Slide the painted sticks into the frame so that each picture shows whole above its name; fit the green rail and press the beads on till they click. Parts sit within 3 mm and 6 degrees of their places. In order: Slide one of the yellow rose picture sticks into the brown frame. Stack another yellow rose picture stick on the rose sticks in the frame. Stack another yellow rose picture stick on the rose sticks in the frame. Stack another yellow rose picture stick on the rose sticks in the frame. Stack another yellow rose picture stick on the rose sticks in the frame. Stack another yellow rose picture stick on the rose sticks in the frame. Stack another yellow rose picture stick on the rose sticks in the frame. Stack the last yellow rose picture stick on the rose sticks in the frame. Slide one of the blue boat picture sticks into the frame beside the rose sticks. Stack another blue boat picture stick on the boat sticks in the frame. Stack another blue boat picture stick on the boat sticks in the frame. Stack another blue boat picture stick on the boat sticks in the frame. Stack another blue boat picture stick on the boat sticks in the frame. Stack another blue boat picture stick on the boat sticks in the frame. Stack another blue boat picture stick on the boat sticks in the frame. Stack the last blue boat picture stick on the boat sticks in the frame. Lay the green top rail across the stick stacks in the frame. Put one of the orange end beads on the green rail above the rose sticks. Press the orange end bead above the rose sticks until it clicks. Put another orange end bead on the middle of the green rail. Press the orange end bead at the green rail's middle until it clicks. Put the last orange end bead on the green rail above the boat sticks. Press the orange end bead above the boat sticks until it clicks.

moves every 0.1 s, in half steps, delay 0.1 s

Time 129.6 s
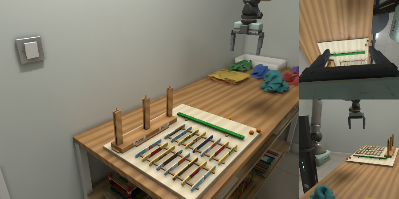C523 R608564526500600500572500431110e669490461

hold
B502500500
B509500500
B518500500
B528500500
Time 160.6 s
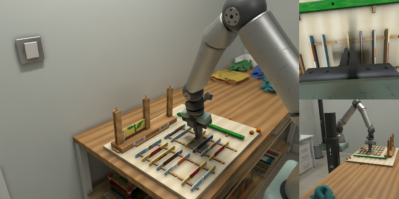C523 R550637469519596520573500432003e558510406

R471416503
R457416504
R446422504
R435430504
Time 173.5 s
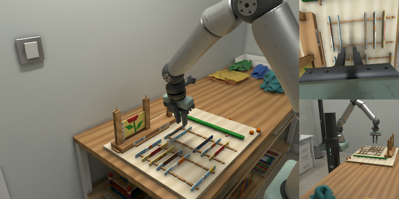C523 R534619461518596520573500432020e561503392

R598532470
R599534472
R597536473
R582532479
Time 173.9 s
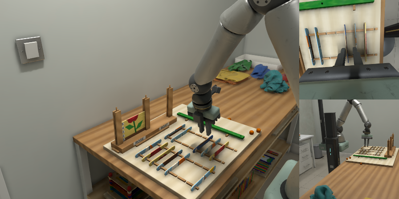C523 R556627455519596520573500432020e568499392

R562526482
R532514490
R510504498
hold
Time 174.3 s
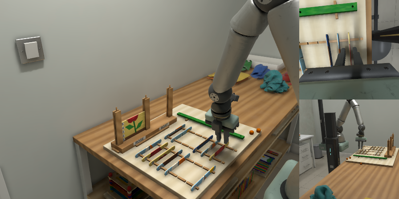C523 R570632451519596520573500432020e570499393

hold
R500526500
R500550500
R500542500
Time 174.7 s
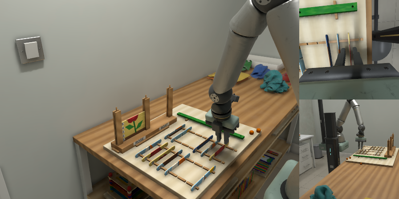C523 R570635451519596520573500432020e568500395

R502522499
hold
hold
R499500498
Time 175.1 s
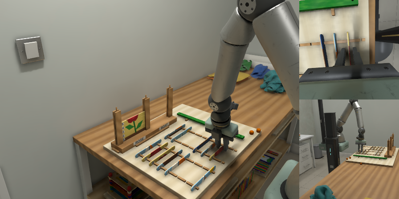C523 R570641451519596520573500432020e564504399

R500500500500500500480
hold
R500500500
hold
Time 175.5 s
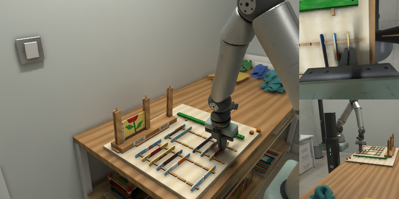C523 R570641451519596520573500432003e564504399

hold
hold
R498472501
R494444502
R479424506
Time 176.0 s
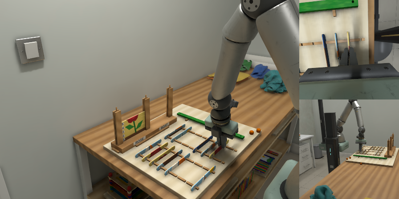C523 R570639451519596520573500432003e566502397

R459414512
R440416517
R429426521
R419438523
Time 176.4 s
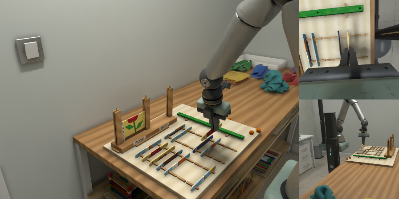C523 R562621453519596520573500432003e575495388

R414444523
R411448524e471512496
R411452524
R409458525
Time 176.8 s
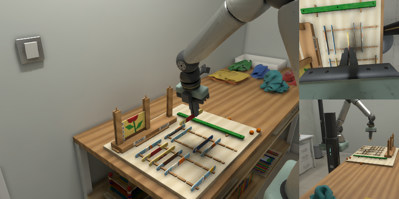C523 R541606459519596520573500432003e572496387

R406462528
R404466529
R403468527
R403472527
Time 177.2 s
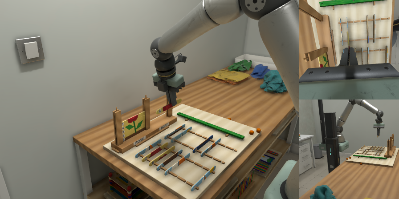C523 R519598465519596520573499432003e562502389

R401478528
R399484528
R403488527
R417494524
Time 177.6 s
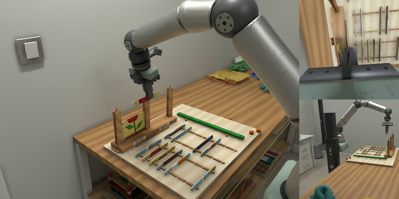C523 R497593470519596520573499432003e549512395

R434498519
R465500509
R490500502
hold
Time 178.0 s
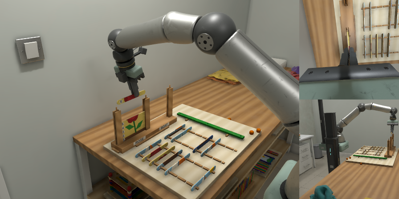C523 R486593473519596520573499432003e541523401

hold
R499516503
R501534502
R500544500
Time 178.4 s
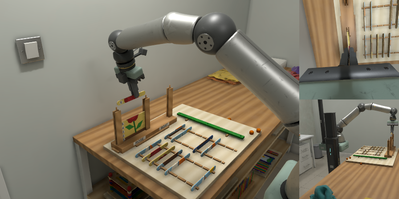C523 R486595474519596520573500432003e540523401

R499546498
R500554500
R500558500
R500550500
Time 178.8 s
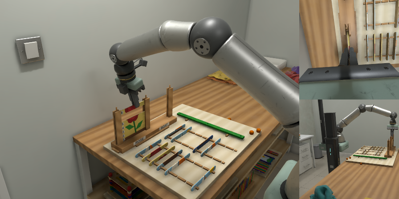C523 R486606474519596520573500432003e539526402

R500536500
R500518500
hold
hold
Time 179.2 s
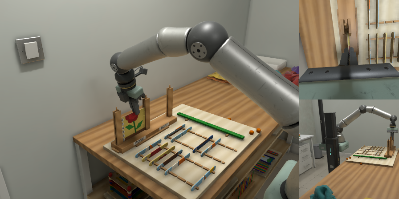C523 R486613474519596520573500432003e537528402

R500500500500500500517
hold
hold
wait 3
R502476499
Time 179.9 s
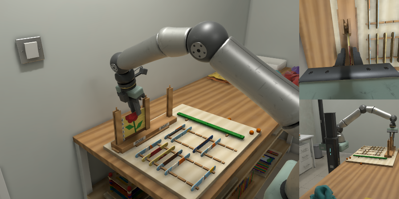C523 R486613474519596520573500432020e537528402

R505454496
R522456481
R540476461
R549510451
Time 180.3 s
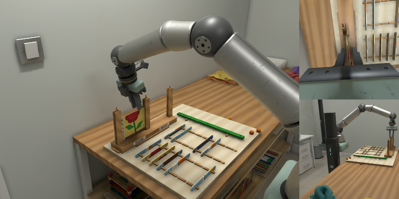C523 R488606472519596520573500432020e540523400

R549546451
R546568452
R541572452
R540574454e495496476
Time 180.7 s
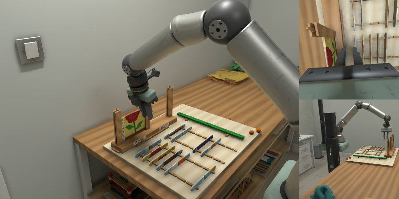C523 R499614461519596520573500432020e545515393

R537574458
R529564465
R520548475
R510526487
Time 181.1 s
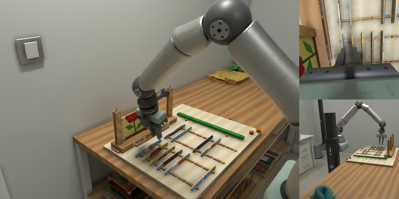C523 R506628453519596520573500432020e543515389

R503508497
hold
hold
R501526502
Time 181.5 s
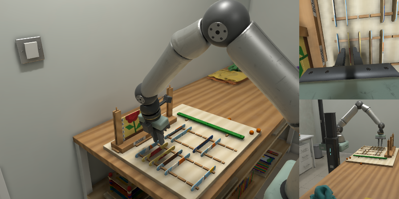C523 R508633450519596520573500432020e543516389

R501548502
R500542500
R500522500
R500510500
